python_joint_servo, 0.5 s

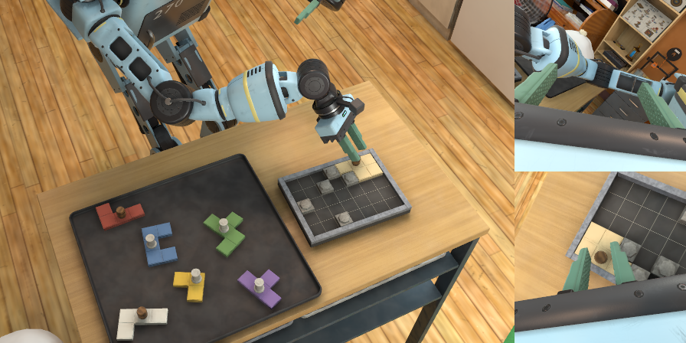R joints 95 4 -57 68 -146 76 34, 706 7 897, 58 18 -80, 30 -95 0, 28. L joints 67 31 -18 135 -91 58 13, 404 46 1125, 18 -98 -7, -91 -19 36, 110. Torso joints 380. Base. Camera 1185 -785 1984, -43 43 -79, 70 72 0
right.servo_j([1.657, 0.065, -0.987, 1.186, -2.555, 1.325, 0.585])
right.gripper.move(0.028)
left.servo_j([1.163, 0.544, -0.319, 2.362, -1.586, 1.011, 0.219])
left.gripper.move(0.110)
torso.move(0.380)
base.move(0.000, 0.000, 0.000)

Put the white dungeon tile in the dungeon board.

right.servo_j([1.618, 0.287, -0.927, 1.434, -2.552, 1.452, 0.691])
right.gripper.move(0.031)
left.servo_j([1.162, 0.545, -0.318, 2.362, -1.585, 1.011, 0.219])
